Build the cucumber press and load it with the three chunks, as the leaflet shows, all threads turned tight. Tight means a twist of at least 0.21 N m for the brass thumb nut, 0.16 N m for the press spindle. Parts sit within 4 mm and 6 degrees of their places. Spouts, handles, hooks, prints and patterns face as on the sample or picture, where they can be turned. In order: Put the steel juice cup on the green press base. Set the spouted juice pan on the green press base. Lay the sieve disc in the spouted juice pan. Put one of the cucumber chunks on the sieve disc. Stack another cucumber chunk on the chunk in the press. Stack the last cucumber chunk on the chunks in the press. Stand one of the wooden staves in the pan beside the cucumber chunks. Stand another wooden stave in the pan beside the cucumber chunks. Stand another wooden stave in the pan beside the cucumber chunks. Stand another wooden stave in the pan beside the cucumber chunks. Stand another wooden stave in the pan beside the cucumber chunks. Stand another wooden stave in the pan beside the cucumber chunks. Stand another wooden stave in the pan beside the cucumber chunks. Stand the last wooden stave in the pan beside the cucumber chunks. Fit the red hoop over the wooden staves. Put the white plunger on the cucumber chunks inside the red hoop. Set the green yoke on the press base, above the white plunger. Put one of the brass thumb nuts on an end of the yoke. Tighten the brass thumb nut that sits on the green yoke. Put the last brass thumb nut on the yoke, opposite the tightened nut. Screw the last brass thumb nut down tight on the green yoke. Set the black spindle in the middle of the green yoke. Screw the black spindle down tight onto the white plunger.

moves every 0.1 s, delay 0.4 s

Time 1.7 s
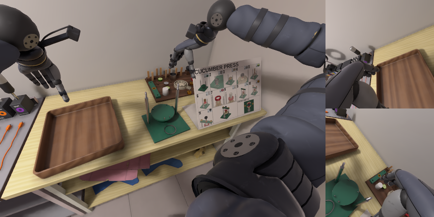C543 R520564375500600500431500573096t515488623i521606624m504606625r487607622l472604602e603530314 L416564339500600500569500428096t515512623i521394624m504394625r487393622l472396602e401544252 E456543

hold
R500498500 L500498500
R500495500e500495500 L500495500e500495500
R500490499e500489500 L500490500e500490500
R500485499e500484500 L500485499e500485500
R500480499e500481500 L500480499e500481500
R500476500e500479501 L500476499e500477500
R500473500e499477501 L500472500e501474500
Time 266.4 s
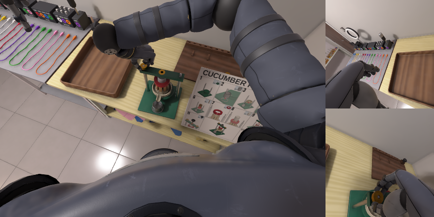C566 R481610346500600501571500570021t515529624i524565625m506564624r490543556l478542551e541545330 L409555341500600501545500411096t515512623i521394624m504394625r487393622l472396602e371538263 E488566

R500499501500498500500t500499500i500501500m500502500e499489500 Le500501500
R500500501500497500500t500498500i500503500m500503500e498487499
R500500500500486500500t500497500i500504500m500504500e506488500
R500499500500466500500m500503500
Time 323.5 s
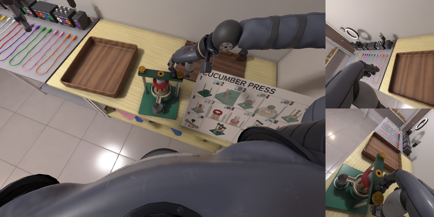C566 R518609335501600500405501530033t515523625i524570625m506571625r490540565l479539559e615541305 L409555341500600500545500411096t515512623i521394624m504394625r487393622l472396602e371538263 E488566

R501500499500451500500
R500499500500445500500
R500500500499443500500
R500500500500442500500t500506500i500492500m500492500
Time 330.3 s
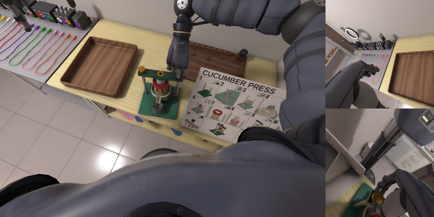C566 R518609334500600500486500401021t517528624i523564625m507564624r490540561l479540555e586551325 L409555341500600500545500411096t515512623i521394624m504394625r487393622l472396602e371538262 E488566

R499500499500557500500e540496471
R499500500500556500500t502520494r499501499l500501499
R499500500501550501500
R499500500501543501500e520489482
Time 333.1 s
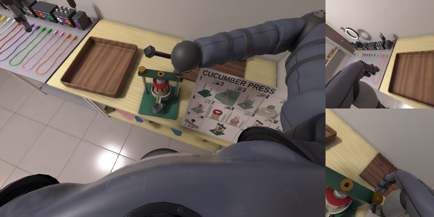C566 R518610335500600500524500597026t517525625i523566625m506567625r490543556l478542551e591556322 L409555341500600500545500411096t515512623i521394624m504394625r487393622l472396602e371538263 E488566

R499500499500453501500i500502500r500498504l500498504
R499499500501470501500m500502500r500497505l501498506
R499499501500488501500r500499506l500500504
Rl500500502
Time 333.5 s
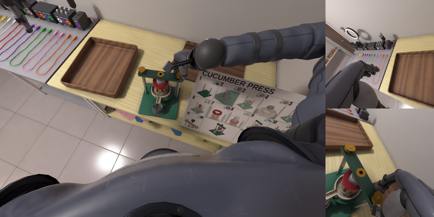C566 R518610335501600500450501587032t516523624i523569625m506570625r490543556l478542551e610551310 L409555341500600500545500411096t515512623i521394624m504394625r487393622l472396602e370539263 E488566

Rr500501503l500500502
Rt499503500i501497500m500496500r500499503l501499503
R501500499500501500500t499504500i501496500l501499503
Rm500496500
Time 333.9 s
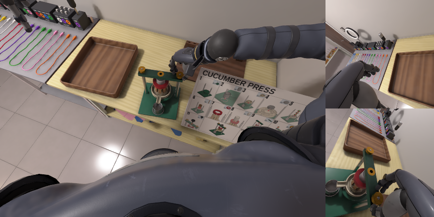C566 R518610335500600500429500570034t516522624i523571625m506571625r490541562l478540556e614549306 L409555341500600500545500411096t515512623i521394624m504394625r487393622l472396602e371538262 E488566

R501500500500502500500t500498500i500496500m500496500
Ri500496500m500496500
R500500500500502500500i500496500m500496500
R500500499500503500500i500496500m500501500
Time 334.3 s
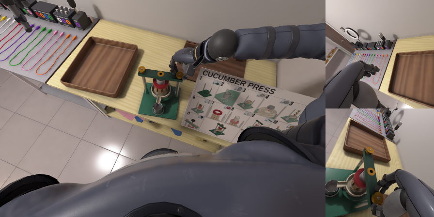C566 R518610335500600500429500571028t515525624i524567625m506568625r490540566l479539559e614549306 L409555341500600500545500411096t515512623i521394624m504394625r487393622l472396602e371538262 E488566

R500500499500509500500t501508499i499497499m500497499
R500500499500515500500t502524494i498490497m499489496r500501498l500500498e494501507
R500500499500519500500t504537486i497483493m499482492r500500497l501500497
R500500500500520500500t505537484i497481493m499481491r500500497
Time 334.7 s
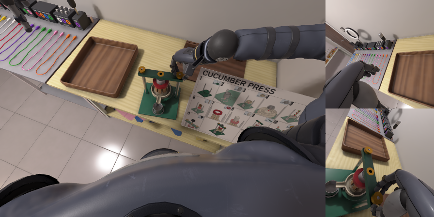C566 R518610335500600500431500573027t515522624i524564625m506565625r490540566l479539560e614549305 L409555341500600500545500411096t515512623i521394624m504394625r487393622l472396602e371538262 E488566

R500500501500520500500t504534486m499480491r500500497l501501497
R501500501500519500500t503526491i498487496m499483493r500500497
R501500501500519500500t504529489i497486495m499481492r500500497l500500498
R501500501500519500500t505533486i497485494m500480491r500500497l500500498e483502513
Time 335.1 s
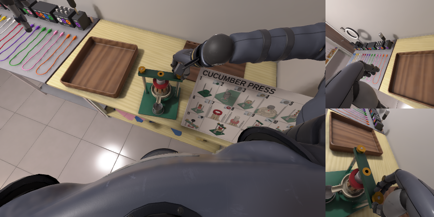C566 R518610334500600500449500586019t515529623i524562625m506565625r490540564l479539557e612550308 L409555341500600500545500411096t515512623i521394624m504394625r487393622l472396602e371538263 E488566

R501500501500512499500t506537483i497483493m500478490l500500498
R502500500m499478489r500501497l500501498
R502500500500501500500l500501498
Rt506534485i496486494m498479490
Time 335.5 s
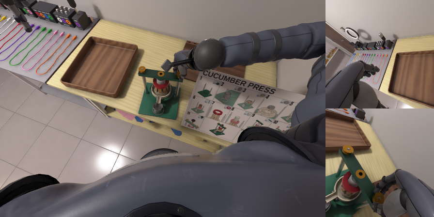C566 R517610335499600500475500597019t514529624i524560625m505564625r490540560l479540554e606552313 L409555341500600500545500411096t515512623i521394624m504394625r487393622l472396602e371538263 E488566

Rt507537483i496484493m501478489r499501499l500501499
R502500500500501500500
R501500500500508500500r500502499
R501500501500516500500
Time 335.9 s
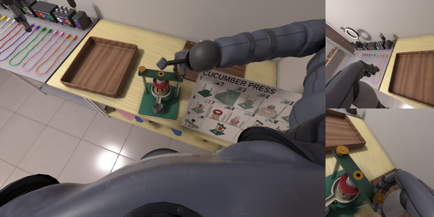C566 R517610335500600500482500598018t514529624i525559625m503564625r490541557l479541552e603552315 L409555341500600500545500411096t515512623i521394624m504394625r487393622l472396602e371538263 E488566

R500501501500519500500t505536483i496482492m506482491
R500501502500520499500
R500501502500520500500e479504511
R499501501500519500500
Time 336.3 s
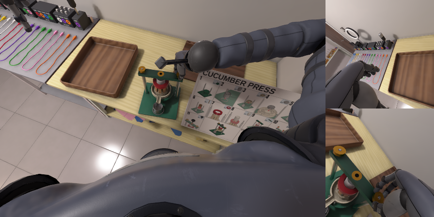C566 R517610335499600500490500599016t515530623i525560625m499561624r490542556l478542551e602553316 L409555341500600500545500411096t515512623i521394624m504394625r487393622l472396602e371538263 E488566

R499501501500512500500
hold
R500501501499501500500t512536483m500478489
hold
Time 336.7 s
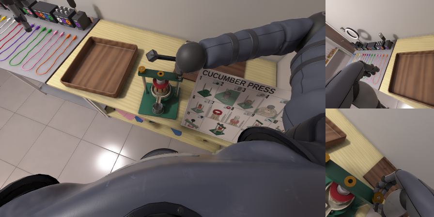C566 R517610335500600501522499598017t510529623i525560624m505563625r490543556l478542551e592555322 L409555341500600501545501411096t515512623i521394624m504394625r487393622l472396602e371538263 E488566

hold
R500501501500499500500t510528490i496487495m506484492
R500501501500498500500t503510498i499495499m503494498
R500501501500498500500t500499500i501501500m499500500
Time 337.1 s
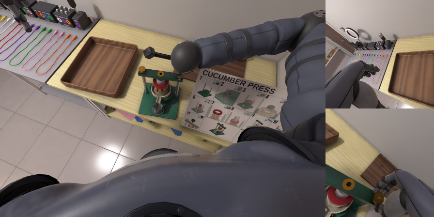C566 R517610335500600500525500597016t509530623i525559624m499561624r490543556l478542551e591556323 L409555341500600501545500411096t515512623i521394624m504394625r487393622l472396602e371538263 E488566

R500501501500495500500t500499500i500502500m498502500
R500501500500482500500t500498500i500503500m498503500
R501500499500468500500t500497500i500504500m499504500e533488483
R503499498500461500500t503495500i500508500m502507500r500500503l500500503
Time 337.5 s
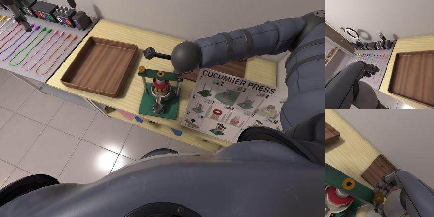C566 R517610335500600501524499597019t509528624i525560625m500562625r490543556l478542551e591556322 L409555341500600501545500411096t515512623i521394624m504394625r487393622l472396602e371538263 E488566

R503498499500462501500t505495500i499508500m504506500r500499504l500499503
R501498499500475501500t505498501i499505501m506504501r500498507l501498506
Ri499502501r500499504l500499503
Rt501501500m503500500r499501503l500500503
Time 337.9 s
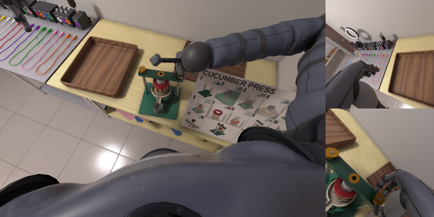C566 R518610335501600500485500599028t510523624i525566625m499567625r490543557l478542552e602552316 L409555341500600500545500411096t515512623i521394624m504394625r487393622l472396602e371538262 E488566

Rr500500502l500500502
Rt500506500i500495500m501495500r500499503l501499503
Rt500505500i500494500m501495500
R500500501500501500500i500494500m501495500
